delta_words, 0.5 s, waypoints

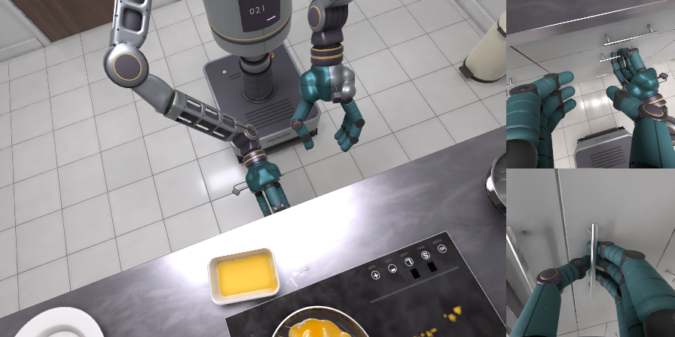R 16 1019 182, 39 21 -90, -9 98 19, 0, tips 0 -6 228, 37 4 231, 0 16 236, -37 7 233. L 149 828 409, 5 81 -58, -100 0 -8, 73, tips 0 52 232, 37 -49 234, 0 -49 235, -37 -49 234. Camera 1223, -9 93 36, 100 9 0

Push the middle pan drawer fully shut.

R left 3 up 1 away 2 ccw 1 open 7t500490501i500511501m500507499r500509500 L up 1 open 1t500501500i500500500m500500500r500500500
